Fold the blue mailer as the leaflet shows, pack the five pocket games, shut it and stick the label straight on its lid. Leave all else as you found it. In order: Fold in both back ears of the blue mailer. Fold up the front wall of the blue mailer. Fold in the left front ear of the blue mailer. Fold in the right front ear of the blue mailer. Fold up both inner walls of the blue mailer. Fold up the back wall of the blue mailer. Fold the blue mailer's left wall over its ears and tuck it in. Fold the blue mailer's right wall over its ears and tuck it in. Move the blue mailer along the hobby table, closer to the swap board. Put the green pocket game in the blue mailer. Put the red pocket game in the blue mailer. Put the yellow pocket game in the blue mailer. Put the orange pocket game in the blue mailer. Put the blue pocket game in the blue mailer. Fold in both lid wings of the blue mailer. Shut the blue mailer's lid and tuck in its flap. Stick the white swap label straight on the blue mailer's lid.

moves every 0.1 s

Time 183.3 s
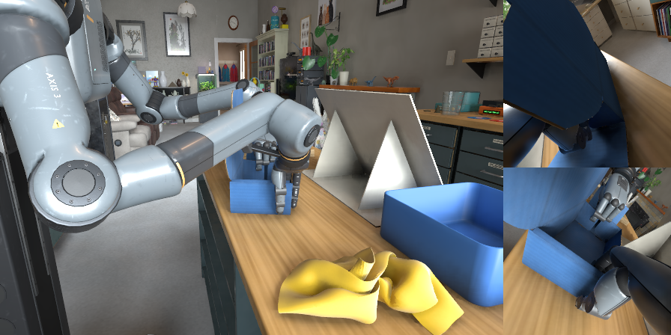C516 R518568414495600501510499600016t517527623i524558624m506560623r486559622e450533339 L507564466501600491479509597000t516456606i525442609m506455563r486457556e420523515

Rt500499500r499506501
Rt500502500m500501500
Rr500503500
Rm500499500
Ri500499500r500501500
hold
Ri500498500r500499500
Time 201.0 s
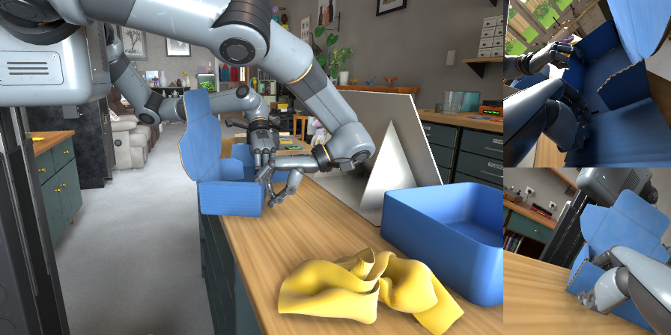C516 R512565414454589496413456520018t517536623i526574626m506567627r488538614e499481378 L507569467502600491479509597000t514452605i524453607m506457574r487460566e419524514

hold
hold
Ri500498500
hold
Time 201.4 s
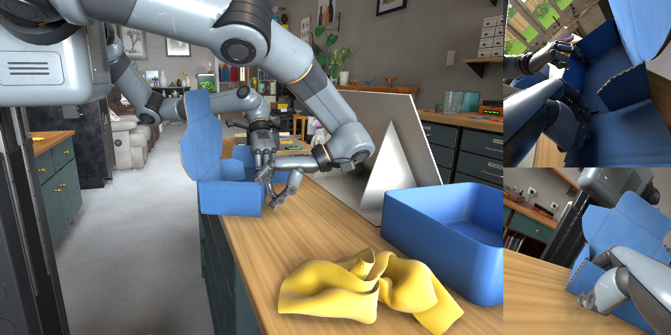C516 R512565414454589496412456519024t516533624i526576626m506569627r488536613e499481378 L507569467501600491479509597000t514452605i524453607m506457574r487460566e419524514

Ri500498500r500502501
hold
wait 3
Rm500500499r500502501 L498498501
Rm500501500 L495498504
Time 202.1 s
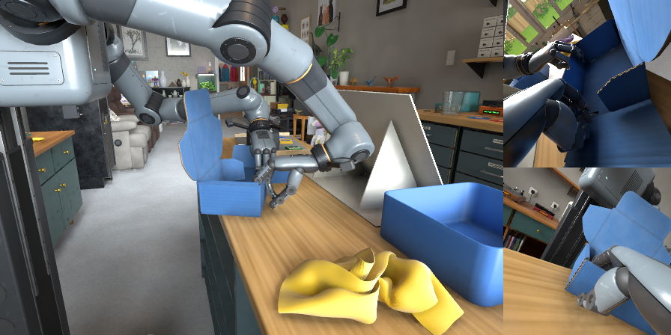C516 R512565414454589496412456518024t516532624i526576626m506569627r488535613e499481378 L507569467501600491479509597000t514452605i524453607m506456575r487460566e419524514

L492497506
L490495508
L491488507
Ri500499500m500499500r500501501 L493479504
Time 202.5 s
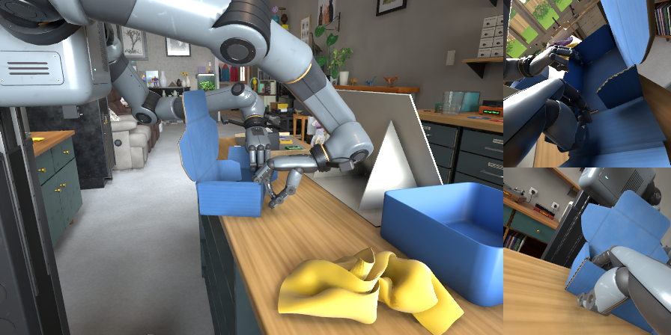C516 R511566415455589495412456518024t516532624i526576626m506570627r488536613e499481379 L503567470501600491479509597000t514452605i524453607m506456575r487460566e415523517

L492467499500501500500
L489461493500503500500e498496505
L477470486501508500500
L467484482502512501500
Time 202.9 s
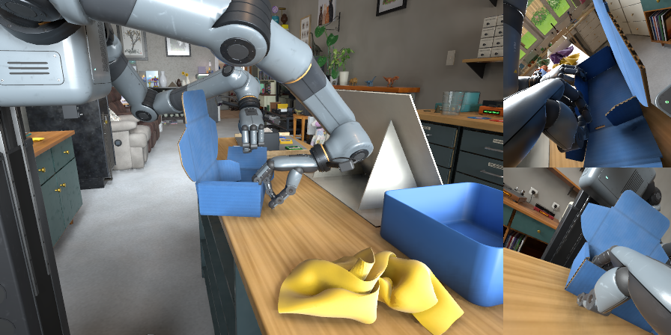C516 R511566415455589495412456518024t516532624i526576626m506569627r488536614e499481379 L497552467502600492485508599000t514452605i524453607m506456575r487460566e413521519

L476494488501508501500
L492499496500503501500
hold
Rm500500499
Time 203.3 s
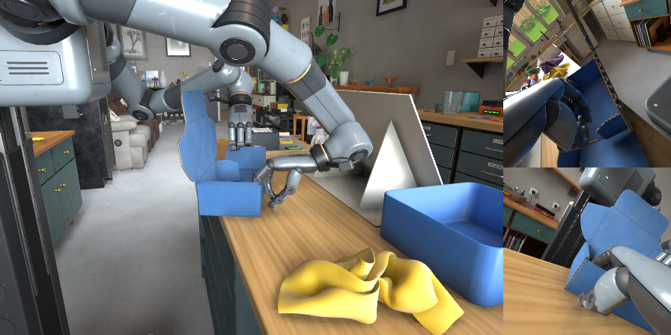C516 R511566415455589495412456518024t516532624i526577626m506569627r488536614e499481379 L491550464500600493492507599000t514452605i524453607m506456575r487460566e411521520

hold
Rm500501500
hold
hold
hold
hold
Rm500499500
Ri500499500
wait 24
L505497499493502499500t502507504i500495503
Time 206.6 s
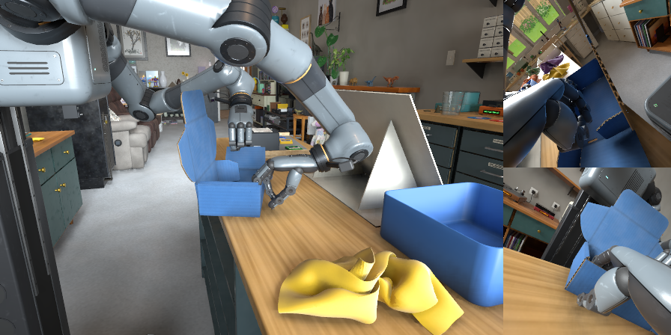C516 R511566415455589495412456518024t516532624i526577626m506570627r488536614e499481379 L491550464500600493492507599000t514452605i524453607m506456575r487460566e411521520

L511494499485503499500t502519513i501483512
L513495501483503499500t503540519i503467517
L511501502483504499500t502543516i504456514
L506516506484506500500t502533507i503470506
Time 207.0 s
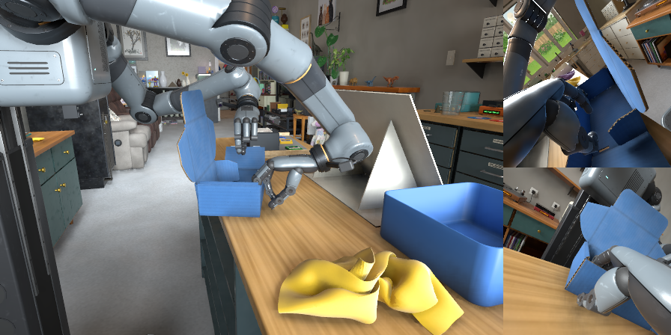C516 R511566415455589495412456518025t516532624i526577626m506570627r488536614e499481379 L495549464501595470498530595030t516485623i526422624m506456575r487460566e413523517

Ri500499500 L501529510486508500500t501517501i501483501
L500531508492505500500t501508500
L500526503i500497500
L500521500
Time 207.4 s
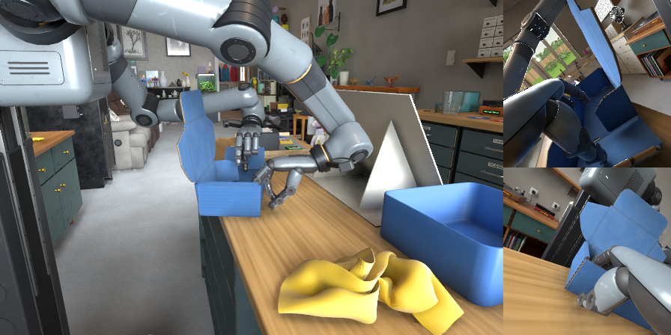C516 R511566415455589495412456518025t516532624i526577626m506570627r488536614e499481379 L496561466498590457504543590056t516502624i528405625m506456575r487460566e415525514

Rm500500499 L500516499
L500509500
hold
Lt500501499
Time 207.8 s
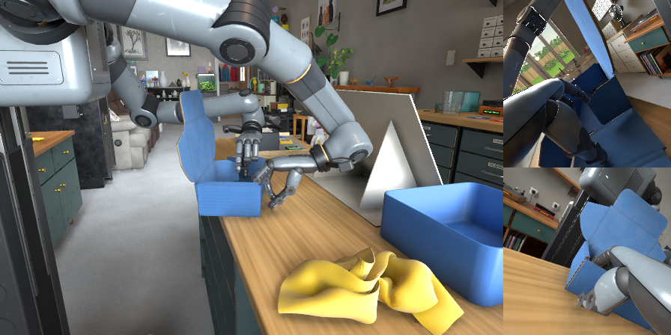C516 R511566415455589495412456518025t516532624i526577626m506570626r488536613e499481379 L496564466498591458505542591055t517502624i528404625m506456575r487460566e415526513

hold
L500501499t500502499
L500491499497500500500
L503478501495499500500t500502500
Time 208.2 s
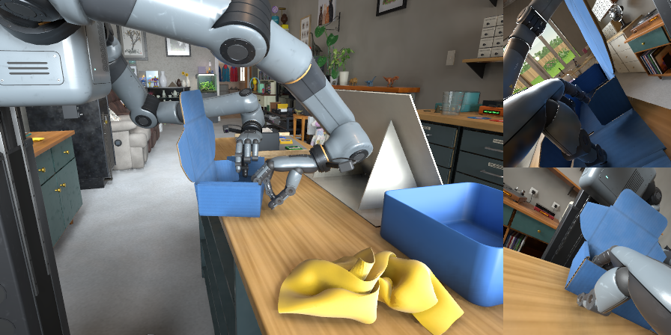C516 R511566415455589495412456518025t516532624i526577626m506570626r488536613e499481379 L496563466498590457505543590057t517503623i528404625m506456575r487460566e415526513

Ri500499500 L515468506493499500500t500501500
L529467510492500501500t500500501
L542477507494500501500
Rm500501500 L548492500497500500500t500499500
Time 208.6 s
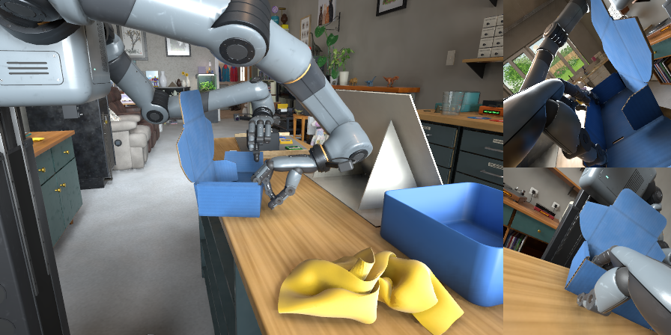C516 R511566415455589495412456518025t516532624i526577626m506570626r488536613e499481379 L507551469497586448503552585058t517504624i528404625m506456575r487460566e426521512

L536509484498500500500
L520519473
L503515481
L492506496
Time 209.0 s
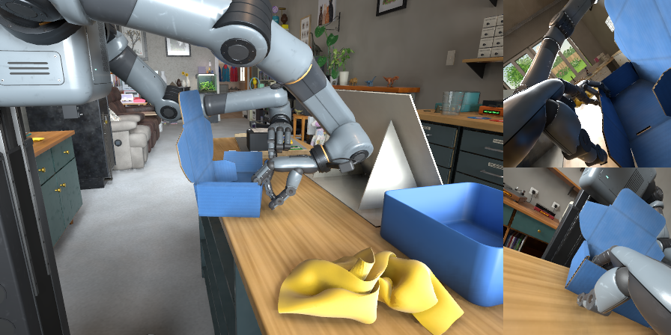C516 R511566414455589495412456518026t516532624i526578626m506572626r488536614e499481379 L517556461497584446504554584057t517503623i528404625m506456575r487460566e437519505

L489501504
Rm500499500 L490500505
Ri500499500 L490500504
Ri500500499 L489501503
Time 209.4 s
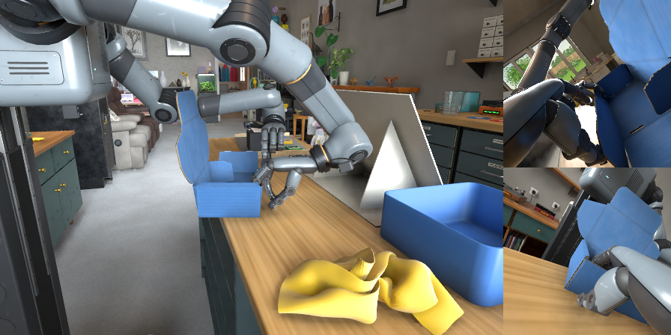C516 R511566415455589495412456518025t516532624i526577626m506571626r488536614e499481379 L513556463498585447503553585057t516503623i528404625m506456575r487460566e432521507

Ri500501500 L486500501
Ri500500501m500500499 L486500500
Ri500500501 L491500500
Ri500499500
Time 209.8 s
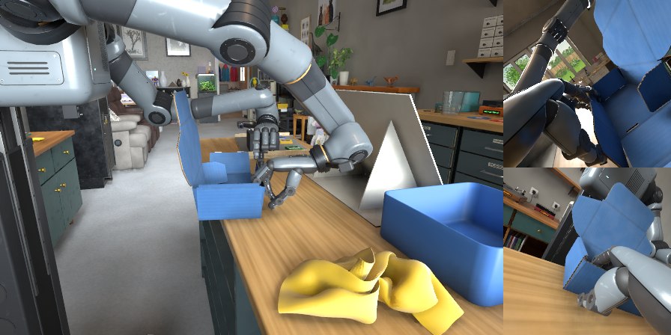C516 R511566415455589495412456517026t516532624i526578626m506572626r488537614e499481379 L508556463498585447503553585057t516503623i528404625m506456575r487460566e426524509

hold
Rr500499500
hold
hold
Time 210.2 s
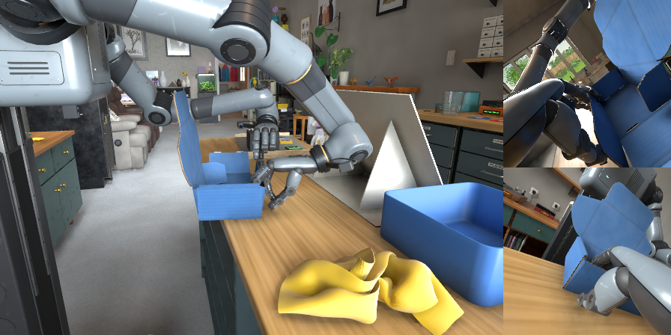C516 R511566414455589495412456517026t516532624i526578626m506572626r488536614e499481379 L508556463497585447503553585057t516503623i528404625m506456575r487460566e426524509

L506494501t501495500i500503500
L511486502t500492497i499509496
L507474501t500488491i499512491
L499466499501499500500t500486485i499512486
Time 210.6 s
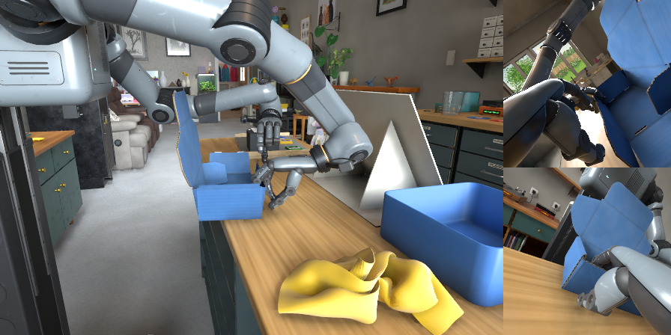C516 R511566414455589495412456517026t516532624i526578626m506572626r488536614e499481379 L511550464497585447503553584043t517494620i527414621m506456575r487460566e429522509

L488475496505496500500t500489487i499511488
L480489494509492501500t500490492i499510492
L477497493511490501500t500490497i499510497
L476499493512490501500t501493499i500506498m500500499r500500499e468503514
